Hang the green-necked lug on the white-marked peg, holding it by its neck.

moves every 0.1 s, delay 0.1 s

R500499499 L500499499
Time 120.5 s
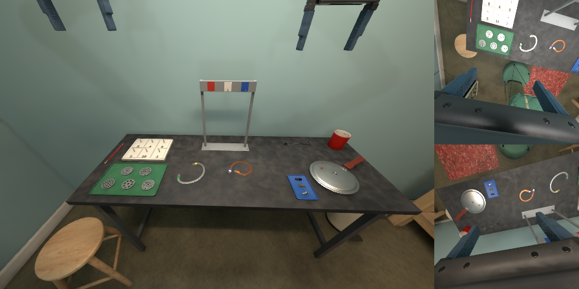C538 R567509360500600500400500502110e665510306 L425499355500600500600500498110e350455253

R493503499500498500500e497496502
R482509499500494500500e493486501
R469516499500488500500e488477502
R458523499500483500497e482475508
R451528500501478500500e477485520 L499499498
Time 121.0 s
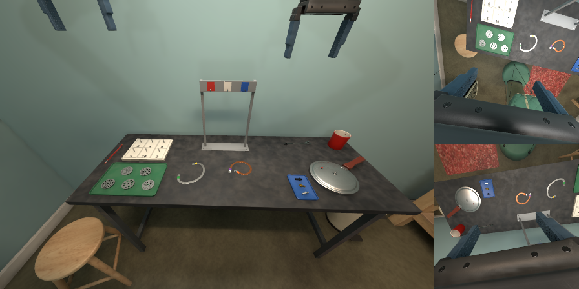C538 R558514360500600500401500490110e663504306 L425499355500600500600500498110e350455253

R451530501501476500493e474499531
R451532501500474500500e473507536 L500499499
R453532501500472501490e471510537
R453533500500470501500
R453533499500469501488
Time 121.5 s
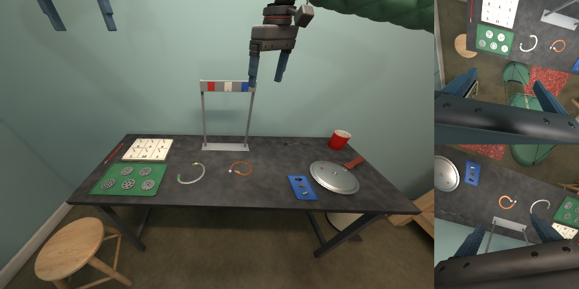C538 R532531361500600500416500445090e650502319 L425499355500600500600500498110e351455253

R454533499500468500500
R455533500500467500486e465519536
R456534500500466501500e464519533
R457535500500465501486
R458536500501464501500
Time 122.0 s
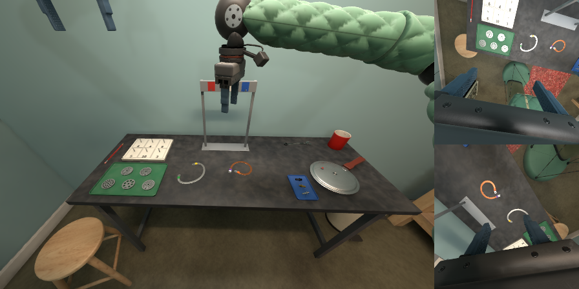C538 R505552361501600500470500405050e628512341 L425499355500600500600500498110e351455252

R458537500501463500487
R459538500500462500500e461529528
R459538500500462501490e462529525
R461539500500463501500e462532523
R463540499501463500492e464531520
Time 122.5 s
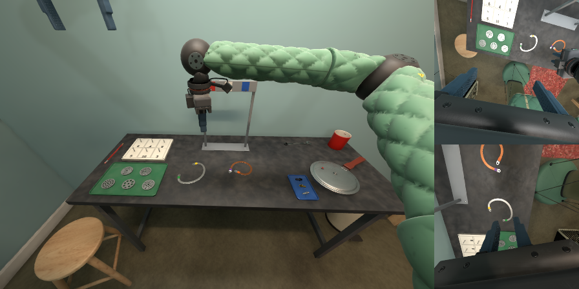C538 R483573361500600500538499407027e608527355 L425499355500600500600500498110e351454252

R464542500501462500500e464533518
R465543500500461501500e464535516
R467546500500461501500e465535514
R470547500500463501500e467534511
R473547499501465501500e472531508
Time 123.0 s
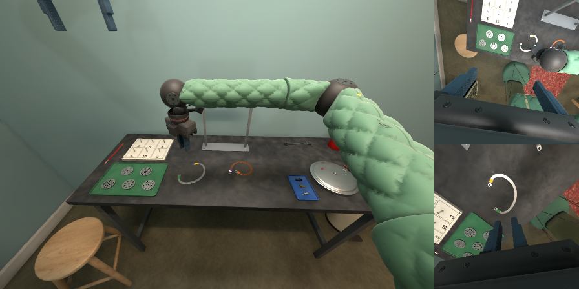C538 R466595362500600500586499448019e593540361 L425500355500600500600500498110e351455252

R476550500501467500500
R480550500501470500500
R485551499500474501500
R492544499500484501500
R497533499e494521500
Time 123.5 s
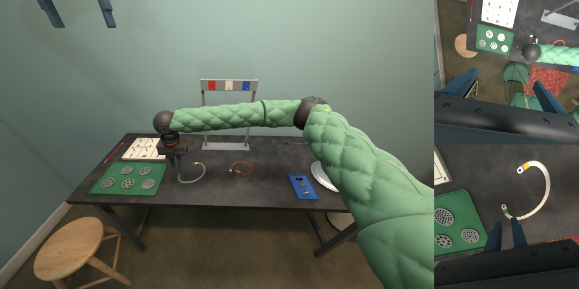C538 R455621362500600500600500500019e581555364 L426498355500600500600500498110e352454252

R500517500501499500500e496509500
R501506499
hold
hold
hold
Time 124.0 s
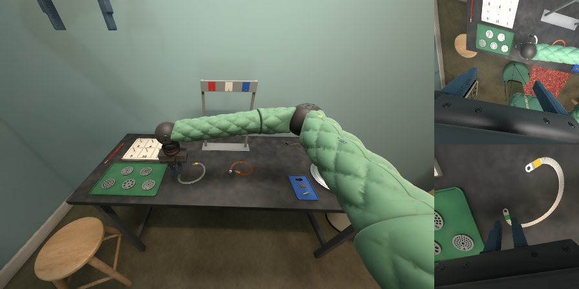C538 R454629362501600500600499503019e579561364 L425499355500600500600500498110e352454252

hold
hold
R502497499
hold
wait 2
R500506497500498501500
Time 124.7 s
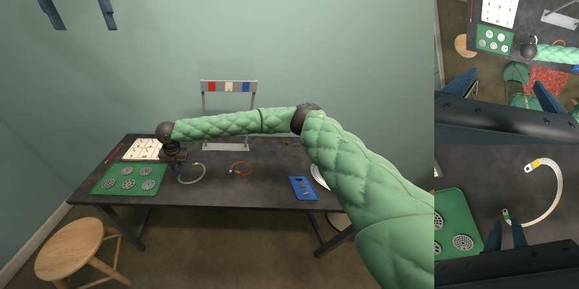C538 R454629362500600500600500503019e580561364 L426499355500600500600500498110e352454252

R500514496
R501519496500498501500
R501518498
R501512499500499500500
R500506499
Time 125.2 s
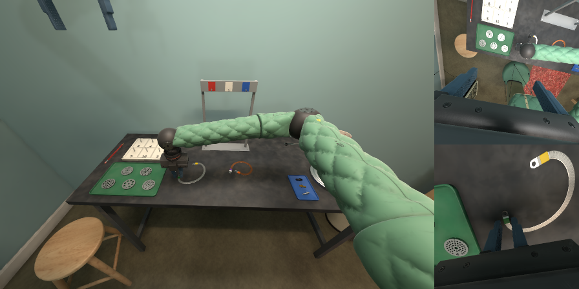C538 R454637361499600500600501506019e580566364 L426499355500600500600500498110e352454252

hold
R501500498
hold
hold
R501500499500500500481
hold
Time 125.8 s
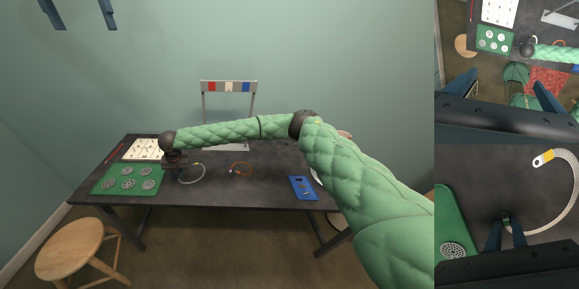C538 R454638361500600500600500506019e579566364 L426499355500600500600500498110e352454252

hold
hold
R501498499
R501493499
R501484499
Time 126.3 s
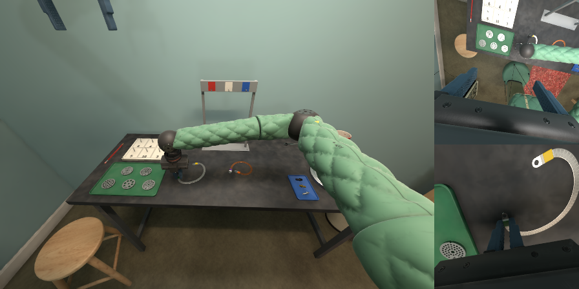C538 R454638361500600500600500506011e579566364 L425499355500600500600500498110e352454252

R503471500
R505461501e503478501
R508453503501501500500
R511449504503501500500
R515448506506501500500
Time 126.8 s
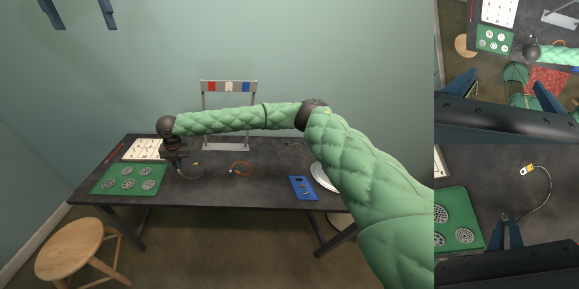C538 R457620362499600501600501505011e582557364 L426499355500600500600500498110e352454252

R518448508509501500500
R521449510512501499500e516464495
R523451511514501499500e518462493
R526452512516501500500e522462490
R529453513518501500500
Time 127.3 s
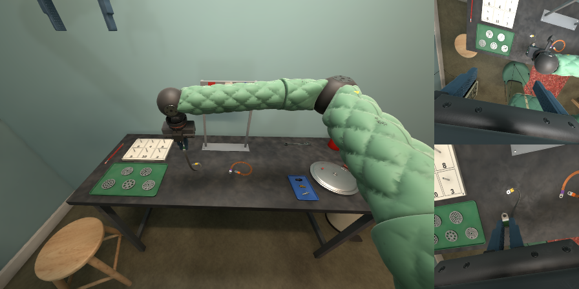C538 R467594367500598521600499504011e591538361 L425499355500600500600500498110e351454252

R530455514518502500500
R530459514518502500500
R531462514519502499500
R531466513519501499500
R531467514519501500500
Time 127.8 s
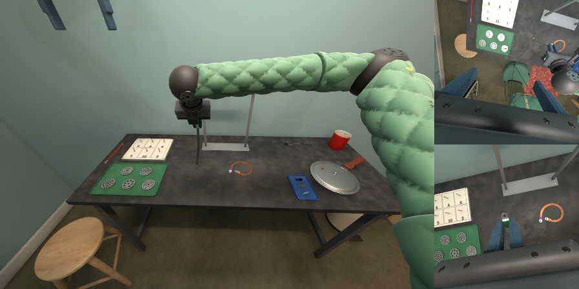C538 R482572376501585553600499500011e606521354 L425499355500600500600500498110e351454252

R531469514519501500500
R531471515519501500500
R532473515519501500500
R533475516519501501500
R533476518518501501500e530497482
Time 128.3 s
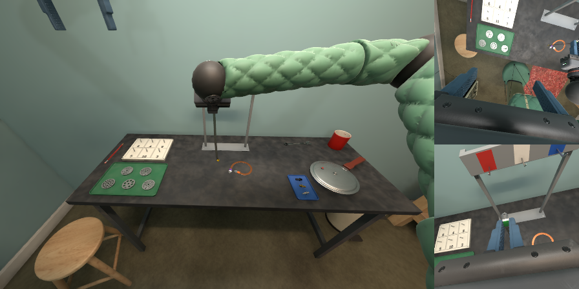C538 R498557384501562578600500499011e621513345 L425499355500600500600500498110e351454253

R533480521515501500500
R529484521511500499500
R519491518506500500500
R509495512503500500500
R503498506
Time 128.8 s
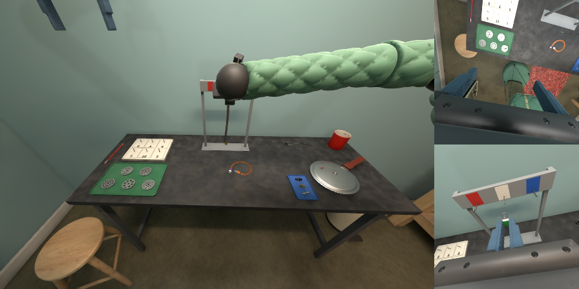C538 R511550395502546589600500498011e634512337 L425499355500600500600500498110e350454253

R501498503
hold
hold
R502499499
hold
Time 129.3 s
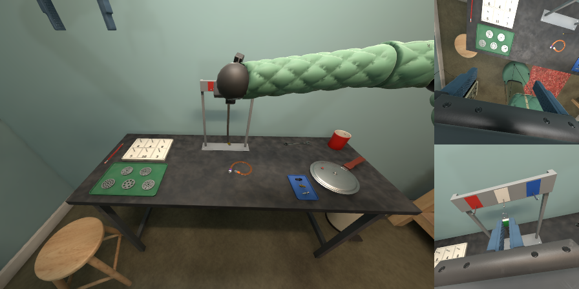C538 R511550396502545589600500498011e635513337 L425499355500600500600500498110e351454253

hold
hold
hold
hold
R500498498
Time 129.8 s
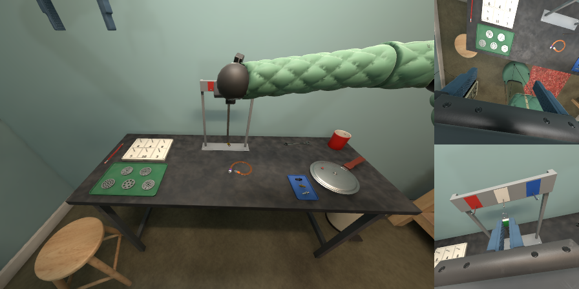C538 R511550397502545589600500498011e635513337 L425499355500600500600500498110e351455252

hold
hold
hold
hold
hold
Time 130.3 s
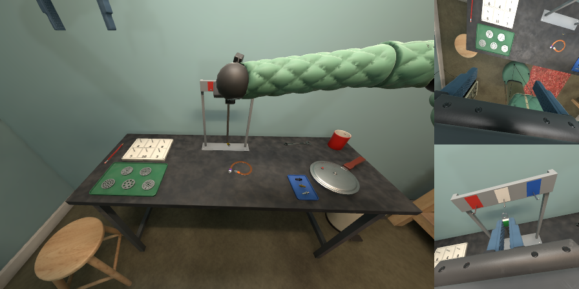C538 R511550396502545589600500498011e635513337 L425499355500600500600500498110e351454252

R501499500
R502499503
R502499507
R502499509
R501500510
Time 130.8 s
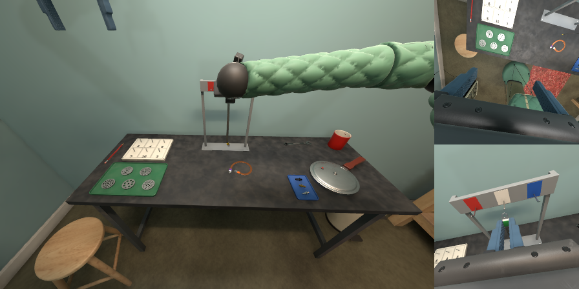C538 R511550399502545589600500498011e635513337 L425499355500600500600500498110e351454253

R501501510
R501502509
R501502506
R501502504
R502503504
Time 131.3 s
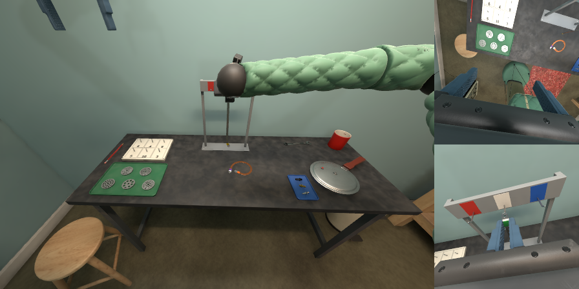C538 R511551404502545589600500498011e634515338 L425499355500600500600500498110e351454252

R502504504
R502504504
R501504504
R501504504
R501502505
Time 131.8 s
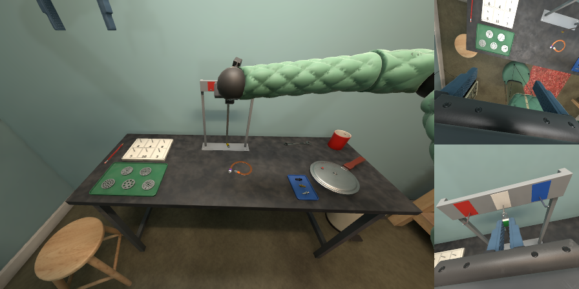C538 R511554407502545589600500498011e634517338 L425499355500600500600500498110e351454252

R501499505
R501499506
R501499506
R501499504
hold
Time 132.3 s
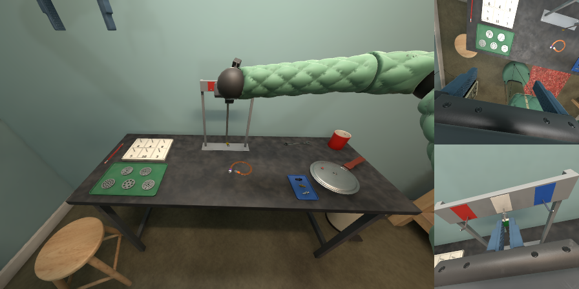C538 R511555410502545589600500498011e634518339 L425499355500600500600500498110e351454252

hold
hold
hold
R501499499500500500524
hold
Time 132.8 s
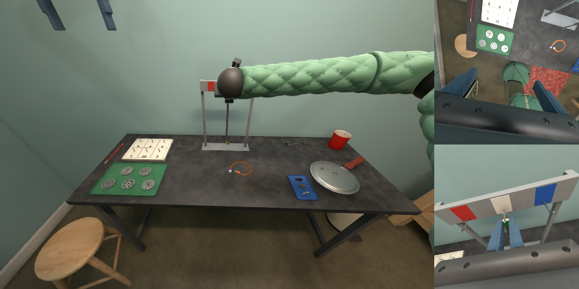C538 R511555410502545589600500498011e634518339 L425499355500600500600500498110e351454252

hold
hold
R501498498500500500503
R501497494
R501495489500500500508e500496499
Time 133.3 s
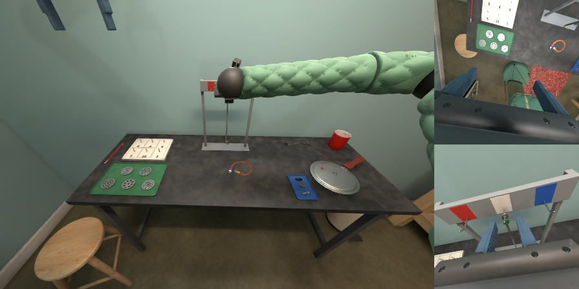C538 R511555410502545589600500498038e634518339 L425499355500600500600500498110e351454252

R501492480
R500488469500500501510
R500487460
R500486455500500500504
R500488461
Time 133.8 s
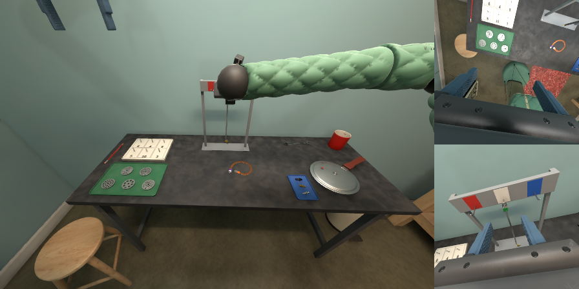C538 R511549393501545589600501498060e635513336 L425499355500600500600500498110e351455252

R500490471
R500495484
R501498493
hold
R501498499
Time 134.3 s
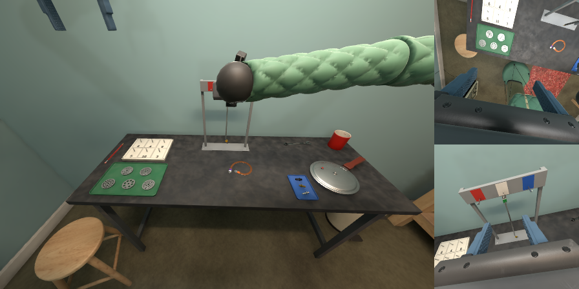C538 R511547385502545589600500498060e635510336 L425499355500600500600500498110e351454253

hold
hold
hold
hold
hold
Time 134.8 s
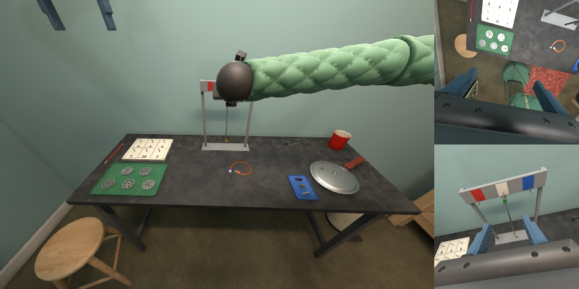C538 R511547385502545589600500498060e635510336 L425499355500600500600500498110e351454253

hold
hold
hold
hold
hold
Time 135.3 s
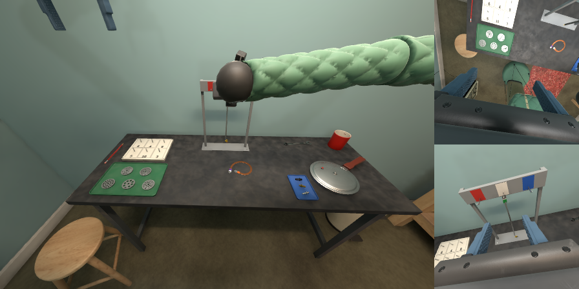C538 R511547385502545589600500498060e635510336 L425499355500600500600500498110e351454253

hold
hold
hold
hold
hold
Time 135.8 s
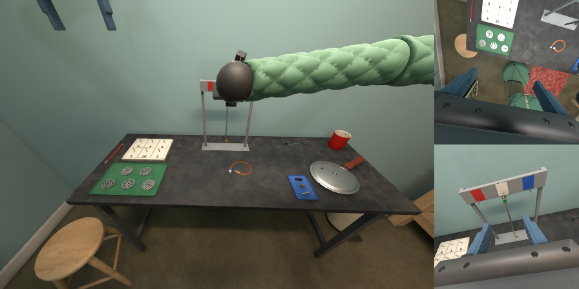C538 R511547385502545589600500498060e635510336 L425499355500600500600500498110e351454253

done
